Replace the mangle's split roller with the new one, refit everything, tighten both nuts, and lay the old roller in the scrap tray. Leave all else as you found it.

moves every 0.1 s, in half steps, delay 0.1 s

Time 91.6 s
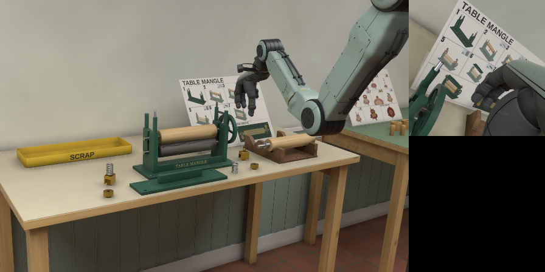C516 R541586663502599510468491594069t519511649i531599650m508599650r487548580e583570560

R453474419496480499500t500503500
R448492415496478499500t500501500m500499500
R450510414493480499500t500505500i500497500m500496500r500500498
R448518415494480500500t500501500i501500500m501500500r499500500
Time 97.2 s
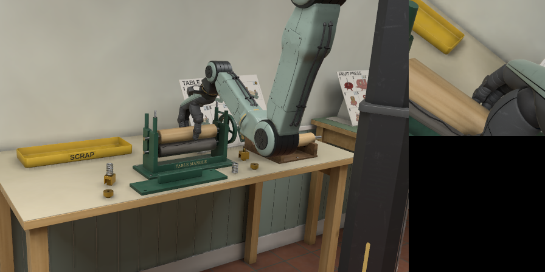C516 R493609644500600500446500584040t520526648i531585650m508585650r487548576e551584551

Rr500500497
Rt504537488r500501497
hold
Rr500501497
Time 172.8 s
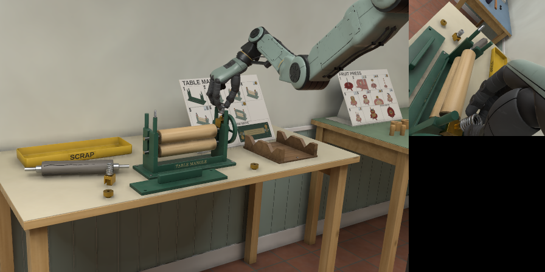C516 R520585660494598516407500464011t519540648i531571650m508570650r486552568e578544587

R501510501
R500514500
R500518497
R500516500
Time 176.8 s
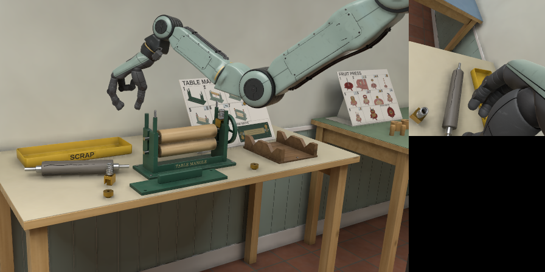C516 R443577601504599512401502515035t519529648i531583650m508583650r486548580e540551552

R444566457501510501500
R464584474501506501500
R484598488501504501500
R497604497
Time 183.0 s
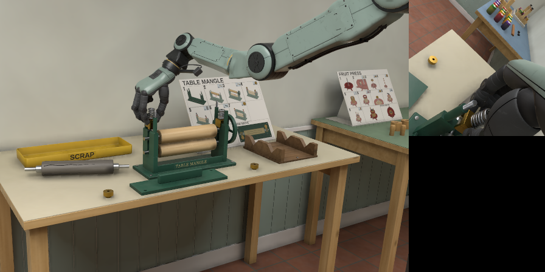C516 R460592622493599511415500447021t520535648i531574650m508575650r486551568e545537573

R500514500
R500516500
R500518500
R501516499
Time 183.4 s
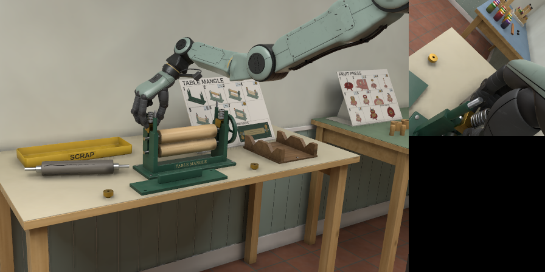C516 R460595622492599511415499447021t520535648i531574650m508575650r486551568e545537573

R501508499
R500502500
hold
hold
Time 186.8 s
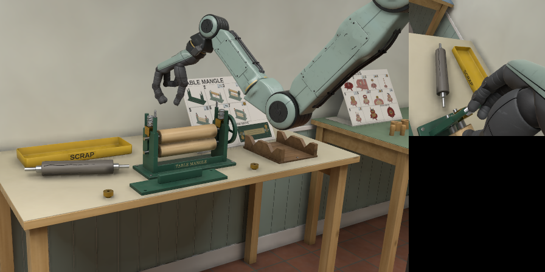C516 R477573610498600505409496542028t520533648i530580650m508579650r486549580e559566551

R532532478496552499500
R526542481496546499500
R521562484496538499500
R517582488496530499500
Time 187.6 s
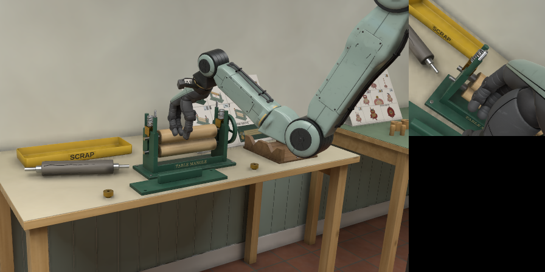C516 R487600603500600500446500584028t520533648i530580650m508579650r486549580e570578533

R500594500
R500576500
R500546500
R501518499
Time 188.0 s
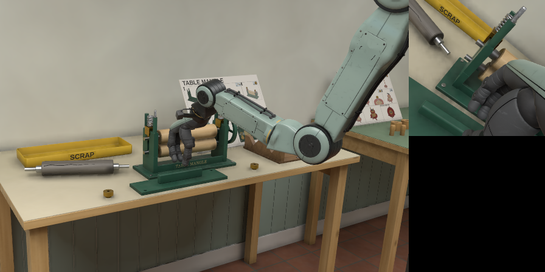C516 R487621603500600499446501584028t520533648i530580650m508579650r486549580e574580530

hold
hold
R497518500
R497538503500498500500t500501500m500497499
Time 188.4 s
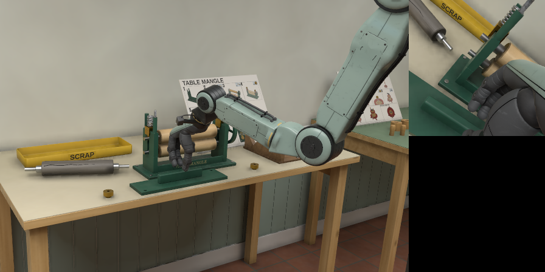C516 R487623603500600500446500584028t520533648i530580650m508579650r486549580e575581530

R499538501t500504500i500496500m500494499
R500528500
R500516500t500504500m500495500
Rt500503500i500496500m500496500
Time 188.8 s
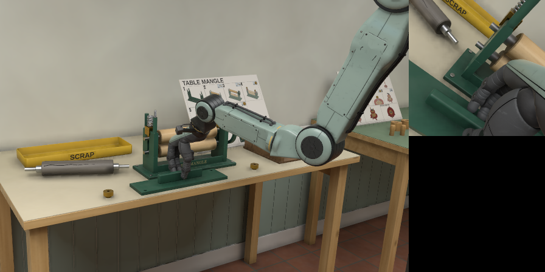C516 R487631603500600500445501584021t520536648i530577650m508574649r486549580e575581529

R500500500t500503500i500496500m500496500
Rt500503500i500496500m500498500
Rt500504500i500496500m500501500
Rt500499500i500496500
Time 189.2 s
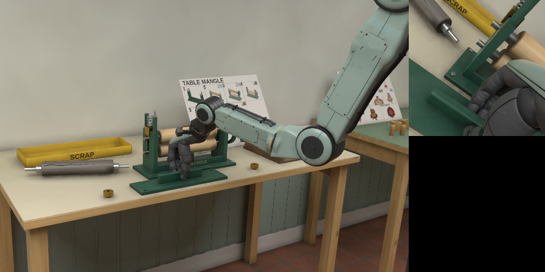C516 R487631603500600500445500584015t520539649i530573650m509571650r486549580e576581529

Rt499500500i500501500m500499500
Rt501511497i499496498m499493498r500500498
Rt502523492i498490496m499488495r500500496
Rt503530488i498486495m499485493
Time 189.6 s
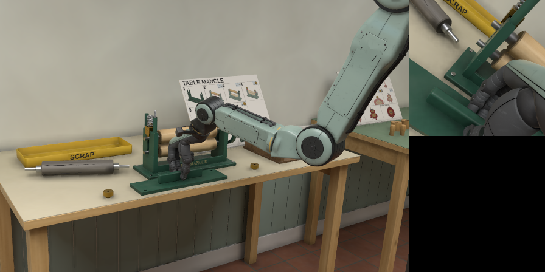C516 R487631603500600500445500584012t520540648i530571649m508571650r486549579e576581529

Rt503528489r500500496
Rr500500497
Ri498487495r500500497
Rr500501497
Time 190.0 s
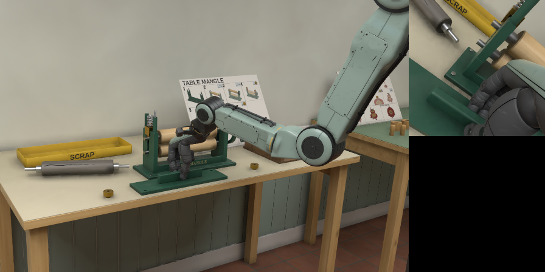C516 R487632603500600500445500584010t520541648i531570649m509570650r486549574e576581529

R500496500
R500488500r500501497
R500472500
R499446501r500501497
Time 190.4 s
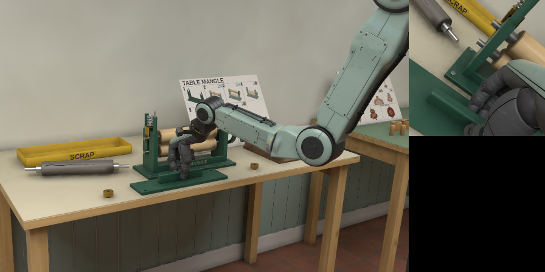C516 R487631603501600499445501584010t520541648i531570649m509571650r486550571e576581529

R499422501
R500398500
R500388500r500501499
R500390500
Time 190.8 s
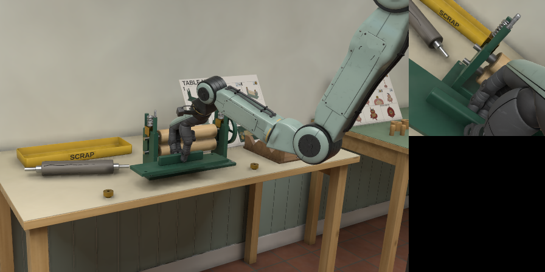C516 R487613603500600500445500584010t520541648i531570649m509571650r486551568e574580530

R501392501
R500392503
R500392511
R502394521
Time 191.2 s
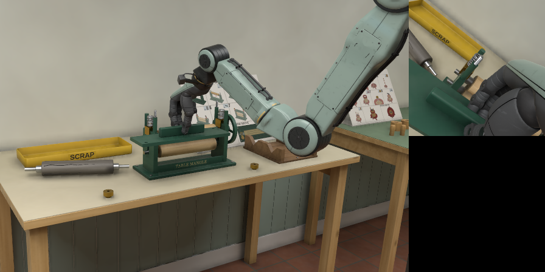C516 R487591604500600500445500584010t520541648i531570649m509571650r486552568e568577535

R504402540
R504416559
R506438578
R508466590
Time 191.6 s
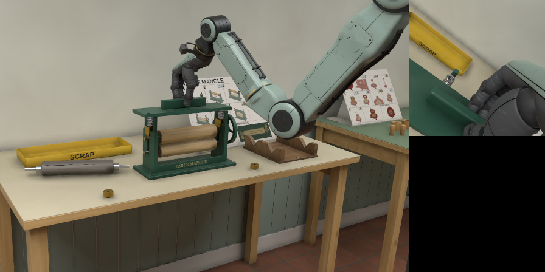C516 R487573614500600500445500584010t520541648i531570649m509571650r486552568e560569545

R508486596
R509494597
R507502582501502501500
R506510558
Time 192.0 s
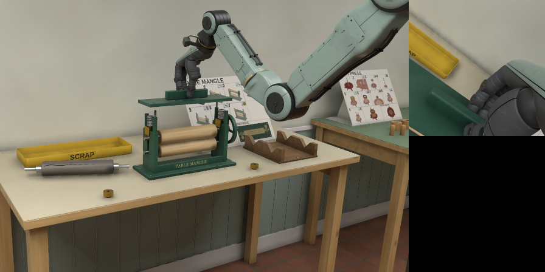C516 R489571636501600499445501584010t520541648i531570649m509571650r486552568e558560558

R502510530
R500500508
hold
hold
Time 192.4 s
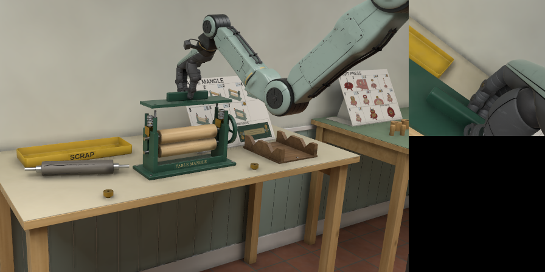C516 R489574642500600499446501584010t520541648i531570649m509571650r486552568e558558562

hold
hold
R503492497
hold
hold
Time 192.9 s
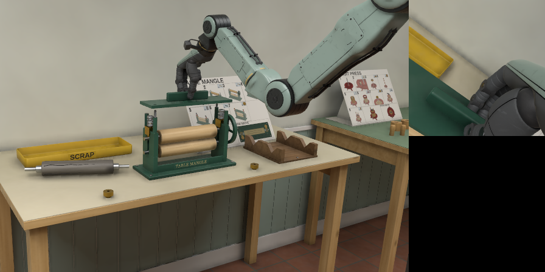C516 R489574642500600499446501584010t520541648i531570649m509571650r486552568e558558562

hold
R503496500
R504498498
hold
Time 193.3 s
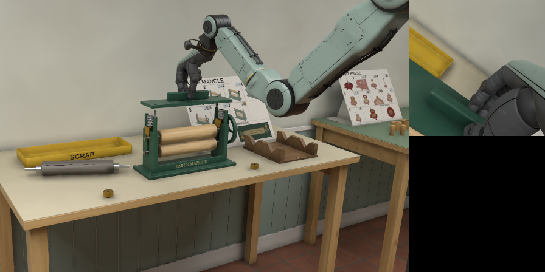C516 R489574642500600500446500584010t520541648i531570649m509571650r486552568e558559562

R501492499503500500500m498485492
hold
hold
R500494497
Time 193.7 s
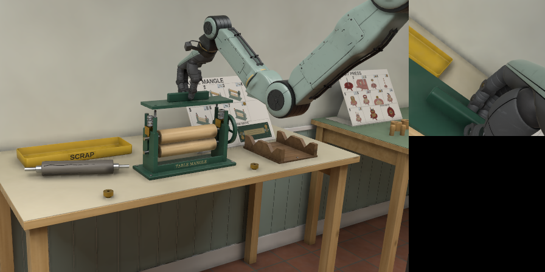C516 R490574642500600501446500584010t520541648i531570649m508570650r486552568e559559561

R501496496499502501500
R501500496
R501506499500500500500
R501512499
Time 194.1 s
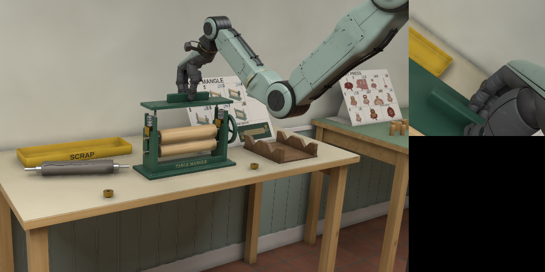C516 R490575641500600500447500585010t520541648i531571649m508570649r486552568e559560561

R501516499
R501526499
R501532499
R501534499
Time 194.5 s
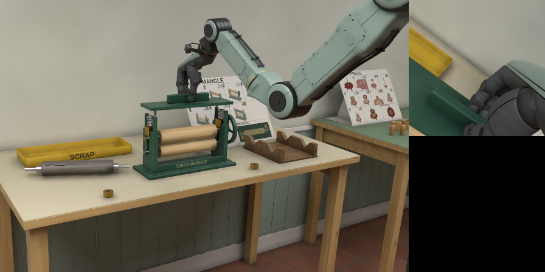C516 R490576641499600501446498584010t520541648i531570649m508570649r486552568e559560560

Rt503528489m499487494
hold
hold
R501524499
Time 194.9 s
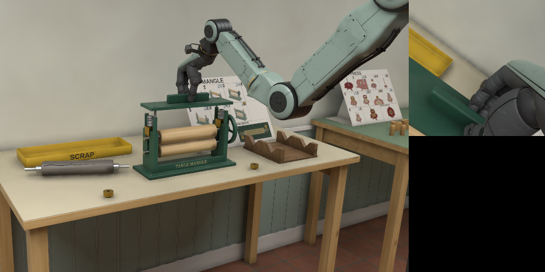C516 R490576641499600501446498584010t520541648i531570649m508570649r486552568e559560560

R501514499
R500506500
R501498499
R501490499
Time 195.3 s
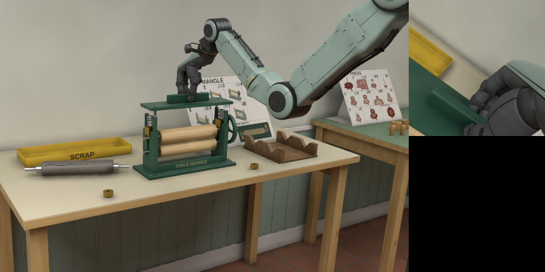C516 R490576641499600501446499584010t520541648i531570649m508570649r486552568e559560561

R501482499
R500480497
hold
hold
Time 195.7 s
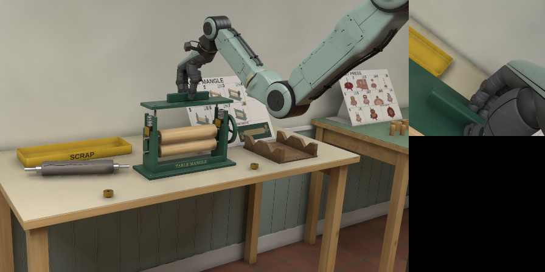C516 R490574641500600500446500584010t520541648i531570649m508570649r486552568e559559561

hold
R501494501501498501500
R503496503503496503500
hold
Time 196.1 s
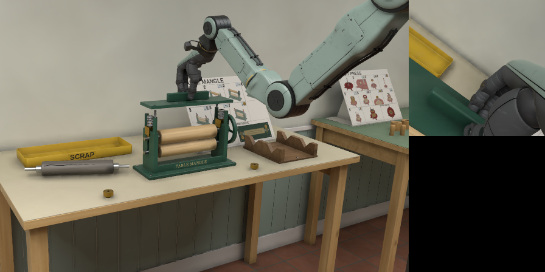C516 R489574641500600500446499584010t520541648i531570649m508570649r486552568e559559561

R501492499
hold
hold
R501494499
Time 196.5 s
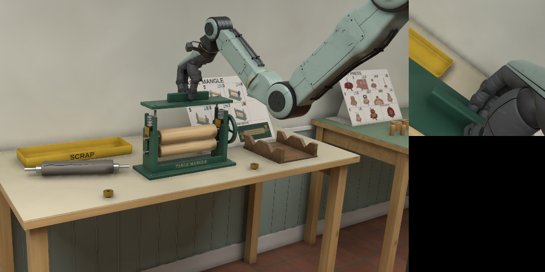C516 R490575642499600501445498583010t520541648i531570649m508570649r486552568e559560561

R501496499
R501500499
R501506499
R501512499
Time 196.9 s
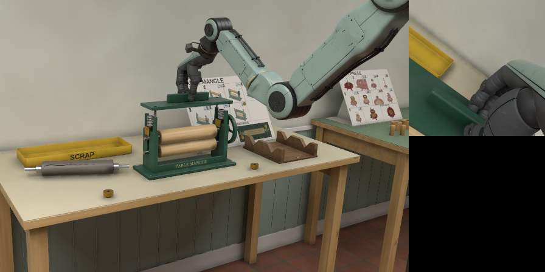C516 R490576642499600501445498583010t520541648i531570649m508570649r486552568e560560561

R501514499
R501512499
R501512499500500503500
R501506499
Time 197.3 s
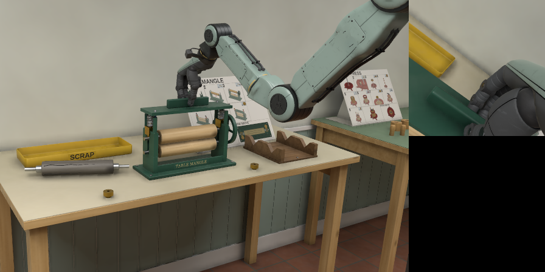C516 R490580642499600501445498583010t520541648i531570649m508570649r486552568e561561560

hold
hold
hold
R500500497t501515495i499494498m500493497
R500502497t500499500i500499500m500499500
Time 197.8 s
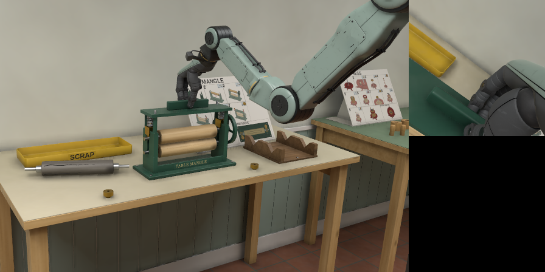C516 R490581642498600501445498583010t520541648i531570649m508570649r486552568e561562559

Ri500501500m500501500
hold
Rt500500499i500501500m500501500
R501500499i500501500m500501500
Rt500495500i500505500m500505500r500500501
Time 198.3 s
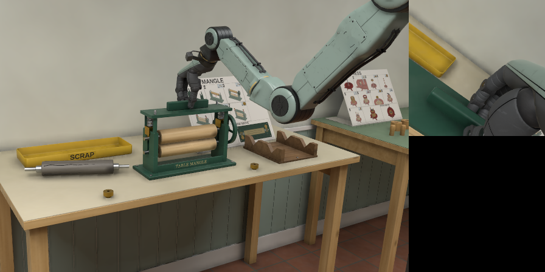C516 R489582642498600501445498583015t520539648i531572650m508572650r486552568e561562559

Rt500491501i500510500m500510500r500498505
Rt500493501m500508500r500499506
Ri500504500r500499506
Rr500499506
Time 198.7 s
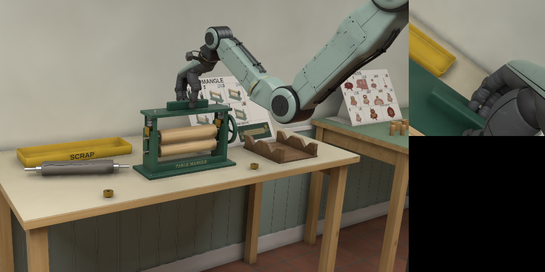C516 R490582641498600501445498583030t519532649i531581650m508580650r486550572e561562559

Rr500499505
Rr500499504
R500502500
hold
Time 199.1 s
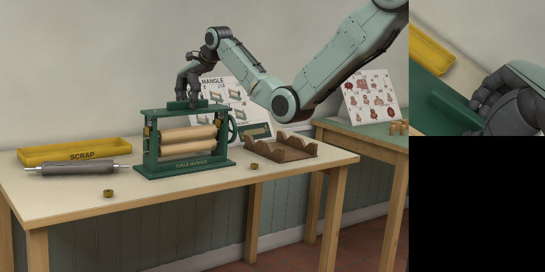C516 R490582641498600501445498583031t519531649i531581650m508581650r486549578e561562559

hold
hold
R500472500t500497500i500504500m500504500
R504444498t500496500i500505500
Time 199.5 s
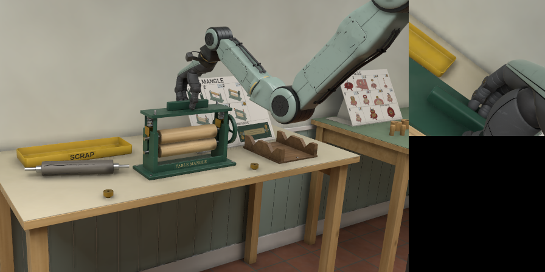C516 R490581641498600501445498583031t519531649i531581650m508581650r486549579e561562559

R527438492500494500500m500504500
R553450482500488497500
R577484474499482499500
R591522471499478499500
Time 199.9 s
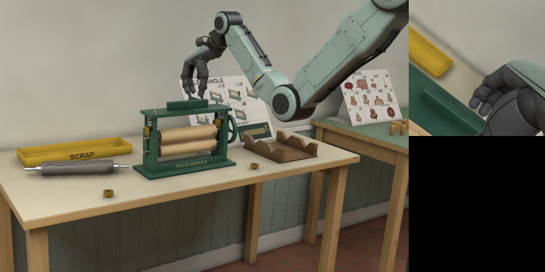C516 R497569639498600502440497580040t519527649i531586650m508586650r486549579e562562561

R597544474499476499500
R597548482499476499500
R598550496497478497500
R598550508497478497500
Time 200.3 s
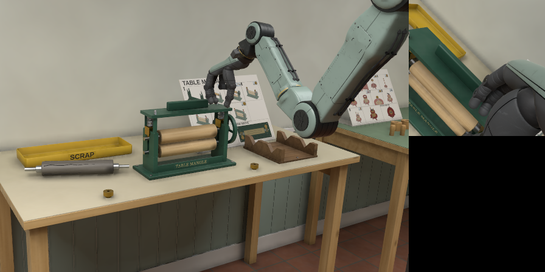C516 R519578634498600502426498568040t519527649i531586650m508586650r486549579e577571556

R598550522499476499500
R594550532499478499500
R583558535499480499500
R573570531499482499500
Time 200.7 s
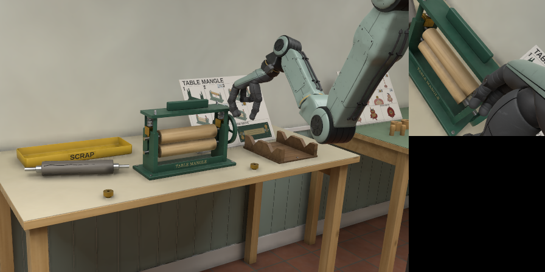C516 R540590640499600501416499554040t519527649i531586650m508586650r486549579e589575555

R556586523499488499500
R536598515500492500500
R516604507
R503604503
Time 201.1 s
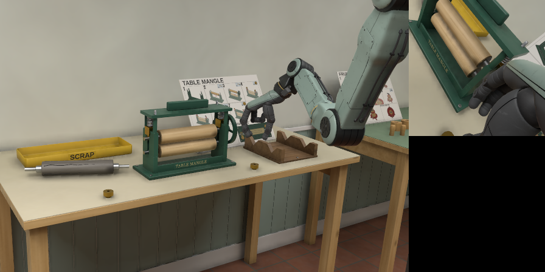C516 R551610644499600500411499546040t519527649i531586650m508586650r486549579e596576554

R499590499
R499568499
R499534499
R499510499501500499500
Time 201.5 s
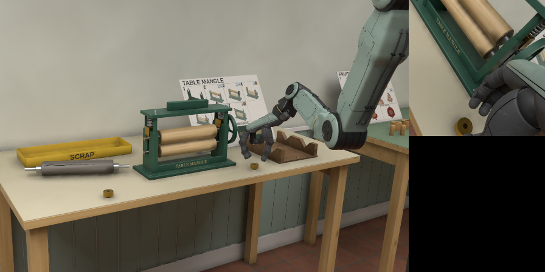C516 R551628644499600499411500546040t519527649i531586650m508586650r486549579e596577551

hold
hold
hold
hold
R500514500
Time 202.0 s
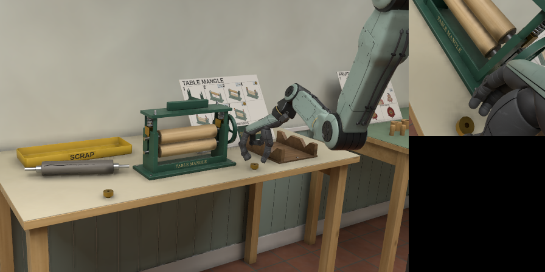C516 R551628644500600500411500546040t519527649i531586650m508586650r486549579e596578551

R500530500t500503500m500498500
R501530499t500506500i500496500m500495500
R501522499t500506500
R500514500t500505500m500495500
